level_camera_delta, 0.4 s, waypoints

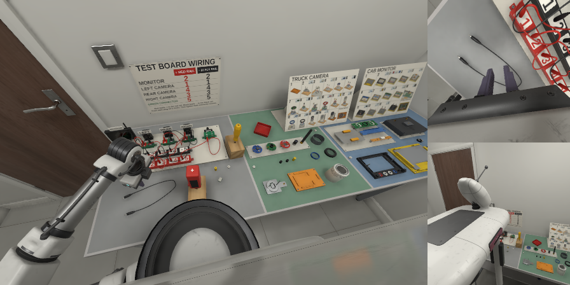R -283 558 240, -17 98 5, 22 -1 97, 22. Base. Head -11 52. Camera 654, 0 79 61, 100 0 0

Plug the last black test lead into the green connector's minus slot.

R447512487499445511500 B500500500 E500500
